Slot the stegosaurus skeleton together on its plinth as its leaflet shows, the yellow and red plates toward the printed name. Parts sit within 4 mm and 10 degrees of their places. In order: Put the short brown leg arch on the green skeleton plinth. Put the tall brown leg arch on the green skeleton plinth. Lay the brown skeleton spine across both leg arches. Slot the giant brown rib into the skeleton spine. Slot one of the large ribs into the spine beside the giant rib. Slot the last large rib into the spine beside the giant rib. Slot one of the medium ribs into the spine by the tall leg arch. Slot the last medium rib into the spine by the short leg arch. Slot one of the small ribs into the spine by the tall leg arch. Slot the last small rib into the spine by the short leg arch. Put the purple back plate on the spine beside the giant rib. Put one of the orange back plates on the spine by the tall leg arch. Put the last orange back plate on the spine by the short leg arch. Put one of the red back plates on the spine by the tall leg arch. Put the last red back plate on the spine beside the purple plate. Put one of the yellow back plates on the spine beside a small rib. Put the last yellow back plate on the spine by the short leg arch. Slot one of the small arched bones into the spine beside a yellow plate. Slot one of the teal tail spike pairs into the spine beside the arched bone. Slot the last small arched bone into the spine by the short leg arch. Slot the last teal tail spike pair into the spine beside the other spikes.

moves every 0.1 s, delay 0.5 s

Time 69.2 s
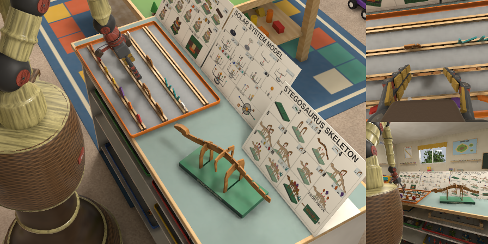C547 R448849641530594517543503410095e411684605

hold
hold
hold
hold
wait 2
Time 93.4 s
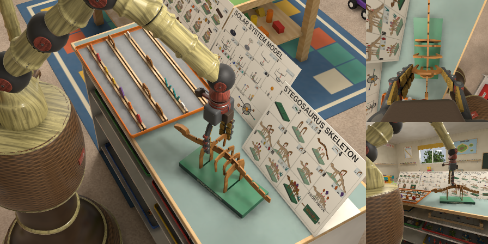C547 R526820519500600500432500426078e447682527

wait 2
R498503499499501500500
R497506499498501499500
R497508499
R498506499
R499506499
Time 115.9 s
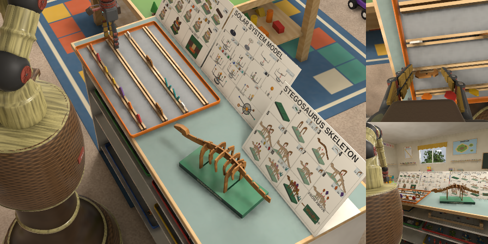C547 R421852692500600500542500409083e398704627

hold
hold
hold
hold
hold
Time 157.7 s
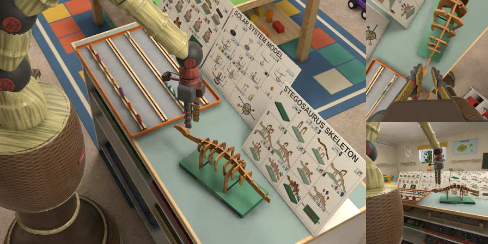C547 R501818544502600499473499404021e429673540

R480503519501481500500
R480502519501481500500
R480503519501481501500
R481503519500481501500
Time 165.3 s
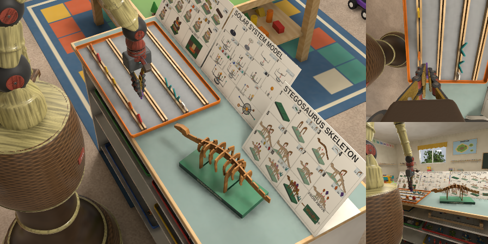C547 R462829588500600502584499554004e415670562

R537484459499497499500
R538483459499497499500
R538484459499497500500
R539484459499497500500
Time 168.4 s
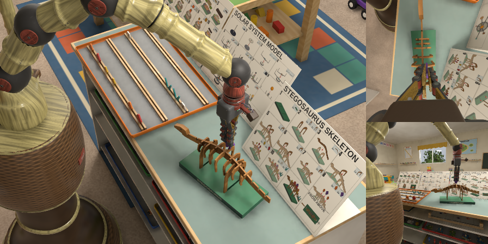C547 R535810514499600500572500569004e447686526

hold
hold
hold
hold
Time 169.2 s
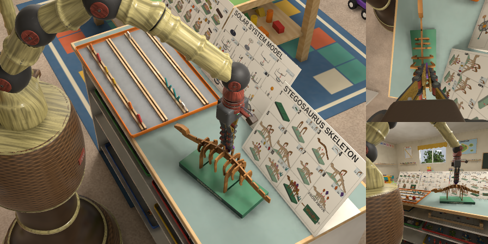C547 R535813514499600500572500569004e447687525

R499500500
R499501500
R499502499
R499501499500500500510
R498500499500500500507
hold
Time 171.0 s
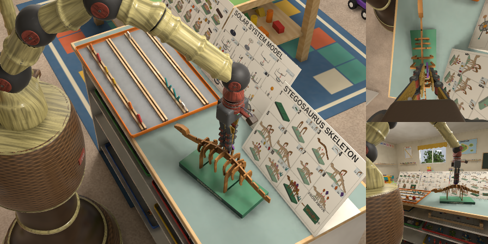C547 R535811514499600500572500569013e447686526

R469507529500503500500
R463513533500503501500
R462514534501503500500
R461515534501503500500
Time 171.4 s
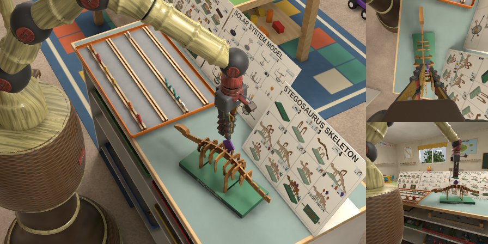C547 R530801518500600500574500568018e441680528

R461514533501503500500
R462514534500503501500
R462514534500503501500
R462515534501503500500
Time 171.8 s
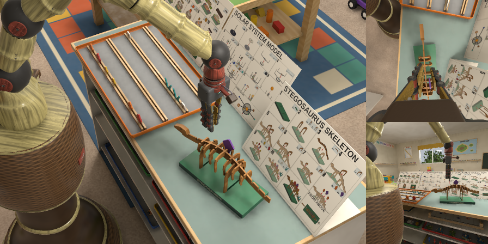C547 R515807532500600500577500564020e433675534

R462514534501503500500
R461514534501503500500
R461514534501503500500
R461515534501503500500
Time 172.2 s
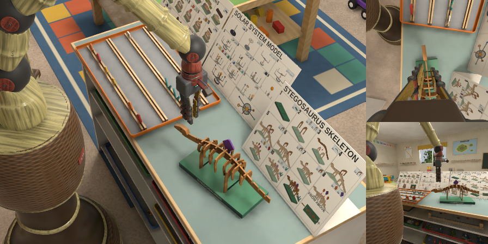C547 R500814547500600499579500561020e426671540

R462515534501503500500
R462514534501503500500
R462514534501503501500
R462514534501503501500
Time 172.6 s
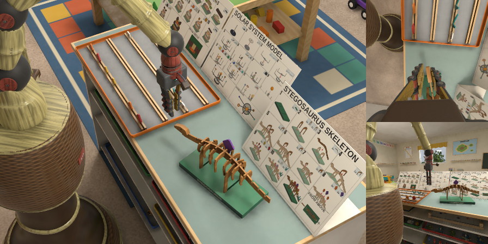C547 R483821561501600500582500557020e421670547

R462515534501503500500
R462515534501503500500
R463516533501503500500
R469518528501503500500
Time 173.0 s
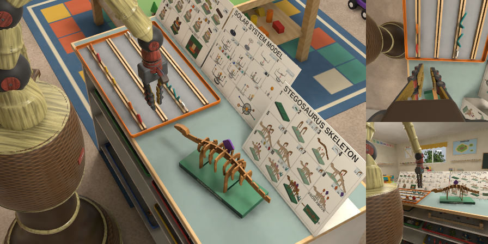C547 R470827574501600500584500554020e416670555

R477520520
R486519511501501501500
R494515505
R498510501
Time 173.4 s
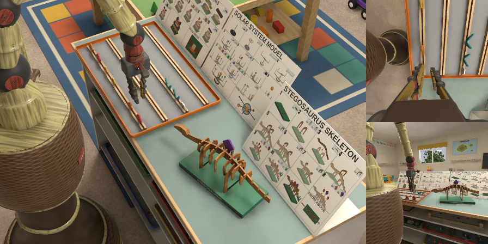C547 R452835590501600499587499549020e413672565

R499505500
R499501499
hold
hold
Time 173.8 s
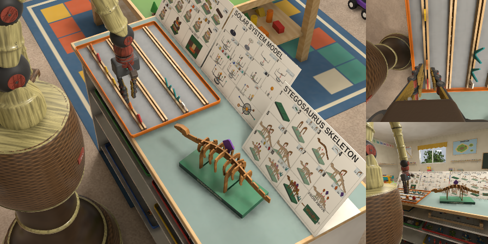C547 R447843595500600500588500548020e415677572

hold
hold
hold
hold
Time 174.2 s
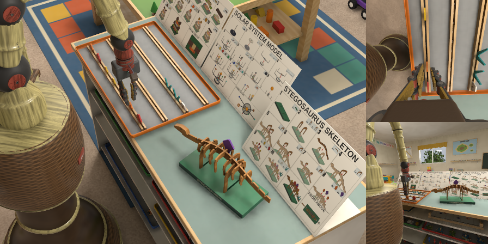C547 R447844595500600500588500548020e416678572

R499502500
R500506500
R500511500
R499514500
R498513499
R499509499
R499503499
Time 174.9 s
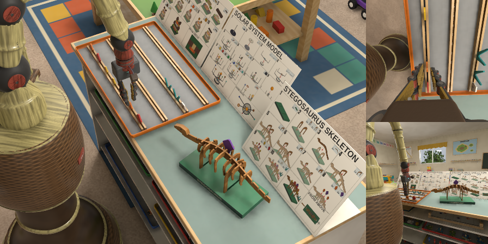C547 R447846595500600500588500548020e417679573

hold
hold
R499499499500500500480
hold
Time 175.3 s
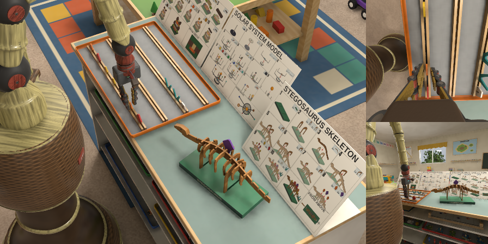C547 R448851595500600500588500548020e421683575

hold
hold
hold
hold
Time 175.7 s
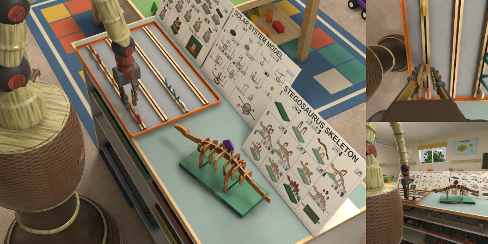C547 R447852595500600500588500548020e421684576

R499498500
hold
hold
hold
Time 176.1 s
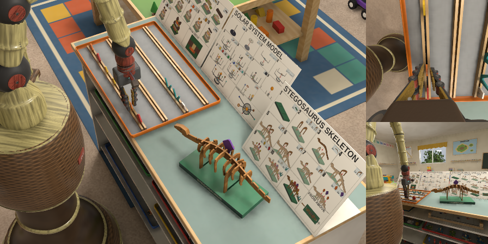C547 R447852595500600500588500548011e421684576

hold
hold
R500490499
R501481499
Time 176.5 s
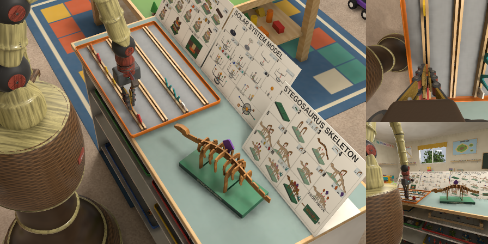C547 R447852595500600500588500548004e421684576

R504471496
R508467491
R517469481500499500500
R527474472500498500500
R534478466500497500500
R537478465499497500500
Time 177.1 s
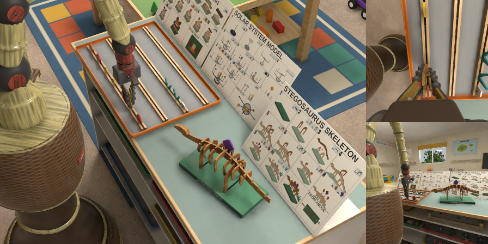C547 R448847595500600500588500548004e417679572

R536479464499497500500
R536479464499497499500
R536480464499498499500
R536480464498498500500
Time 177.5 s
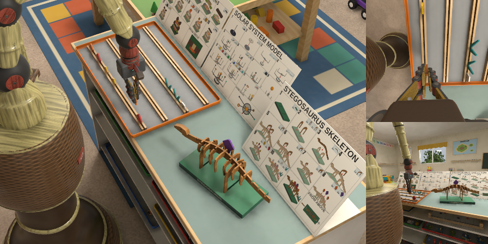C547 R459834584500600501586499551004e416673561

R536480463498497500500
R537479464499497499500
R536479464499497499500
R536479464499497500500
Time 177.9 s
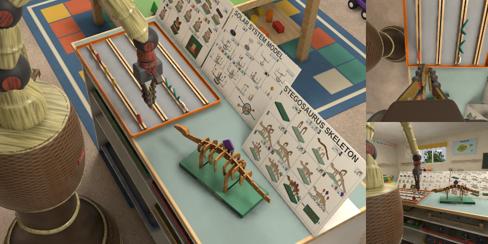C547 R472827572500600501584499554004e418670552

R536480463499497500500
R537480463499497499500
R536480464499497499500
R536479464499497499500
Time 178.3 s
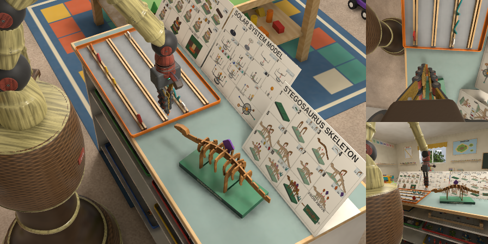C547 R490817555500600501582499557004e422670544

R535480464500498500500
R535480464500498500500
R535480464499497500500
R536480464499497499500
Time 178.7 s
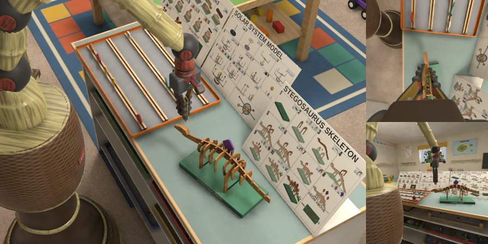C547 R506809540500600500579500561004e427671538

R537484464500497499500
R536490464500497499500
R535504464499497499500
R532516467499498499500
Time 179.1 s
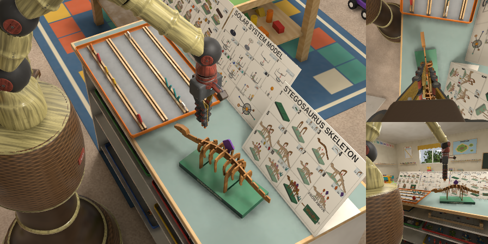C547 R519802527499600500577500563004e434675531

R524527475
R516529483500499499500
R507525491
R501518497
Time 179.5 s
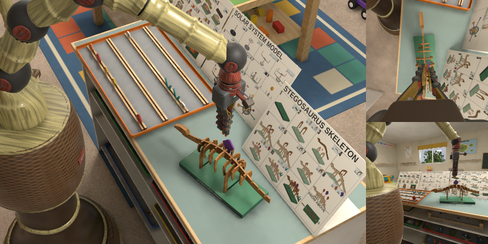C547 R537798510499600500574500567004e444684524

R499510500
R498506500
hold
hold
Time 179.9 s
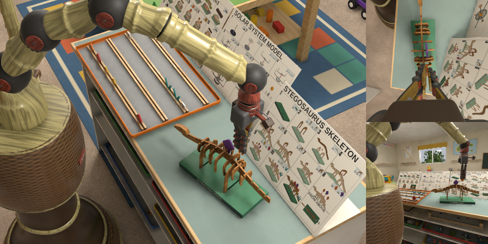C547 R546810502499600500573501568004e453695520

hold
hold
hold
hold
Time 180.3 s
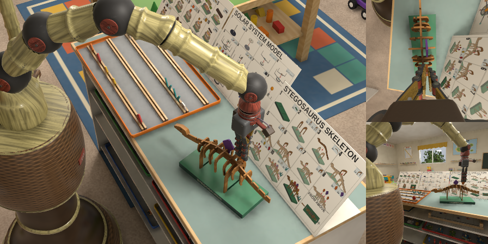C547 R546813502500600500573500568004e454696520

R500501500
R500503500499499500500
R499505500
R499505500
R499504499
R499503499
R498502499
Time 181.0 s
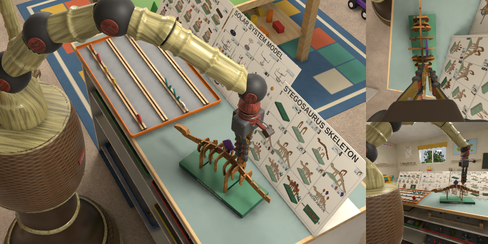C547 R546814502500600500573500568004e455697520

R498503500
hold
hold
hold
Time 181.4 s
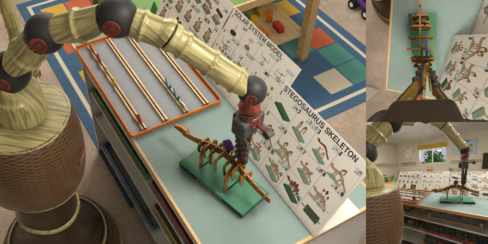C547 R546817502500600499572501569004e455698520

hold
hold
hold
hold
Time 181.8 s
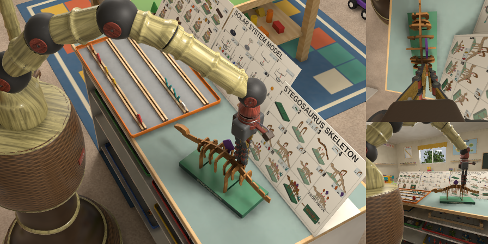C547 R546818502500600499572501569004e455698520

R499500499
R499501499
R498502499
R498501500500500500510
R498500500500500499507
R499498500
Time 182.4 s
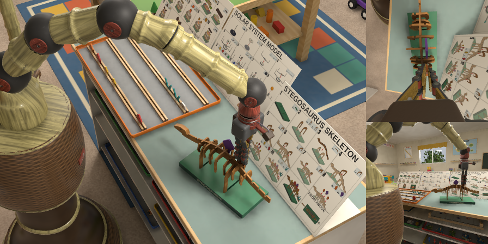C547 R546818502500600499572501569004e456698520

Re508503498
hold
hold
hold
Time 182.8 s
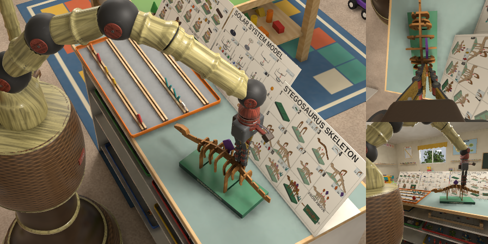C547 R546819502500600499572501569004e456699520

hold
hold
R499490499
R499480500
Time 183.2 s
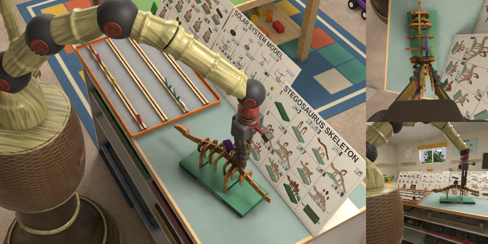C547 R546819502500600499572501569013e456698520

R497468502500501500500
R493463507500501501507
R487466518500502500500
R479477530500502500500
R472488539500503500500
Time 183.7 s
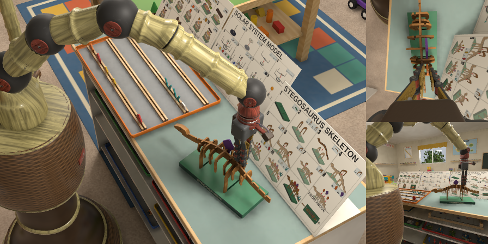C547 R546815502500600499572500569013e455696520

R470495545501504501500
R468501546501504501500
R469505545501504500500
R468507545501504500500
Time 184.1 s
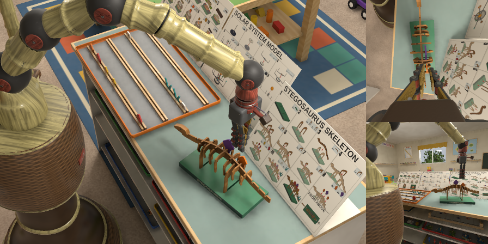C547 R540803512501600499574500567013e448687524

R468507545501504501500
R468507546500504501500
R468508546500504500500
R468508545501504500500
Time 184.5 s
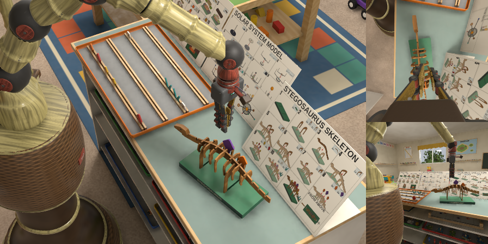C547 R527804531501600499578500562020e439678533

R468507545501504501500
R468508545501504501500
R468508545501504500500
R468508545501504500500
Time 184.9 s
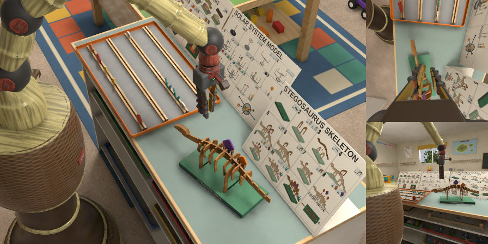C547 R513808551501600498582500557020e432674542

R468507545501504500500
R469508545501504500500
R469508545501504501500
R468508545501504501500
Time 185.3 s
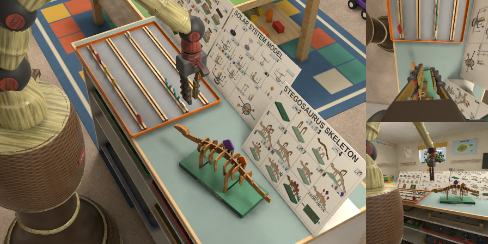C547 R500812570501600499585500552020e426672551

R468508546501504500500
R468508546501504500500
R468508546502504500500
R469508545502504500500
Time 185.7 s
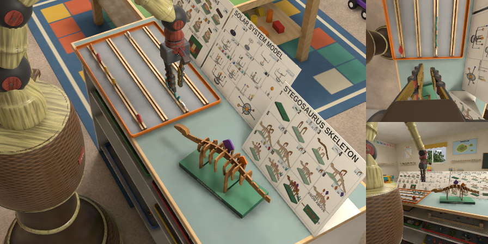C547 R489816587500600499588500548020e421671560

R469508545501504500500
R469507546501504501500
R469508546501504501500
R469508545501504500500
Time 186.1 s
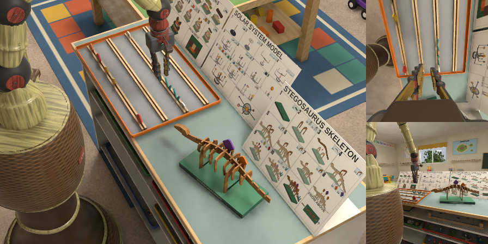C547 R475820607501600499590500543020e417672569

R469508546501503500500
R468508546502503500500
R468508546502504501500
R469508546501504501500
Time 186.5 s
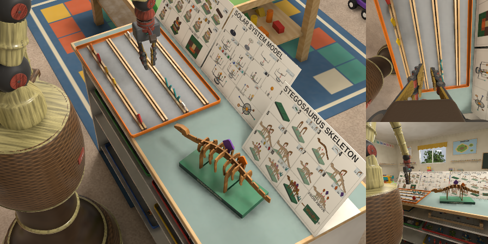C547 R461825628501600499593500536020e413675580

R470508545501504500500
R472507542501504500500
R475506537501503500500
R481503527501502500500
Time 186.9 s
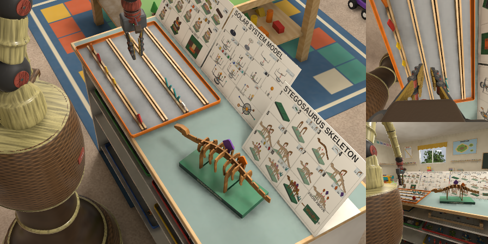C547 R449828645501600499595499532020e408679591

R487502517501502501500
R493500510
R496500505
Re502500507
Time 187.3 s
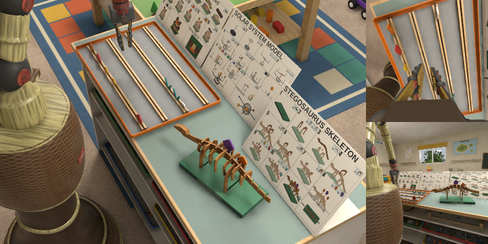C547 R437832663501600499596499527020e403684602

R498498501
hold
hold
B500500501
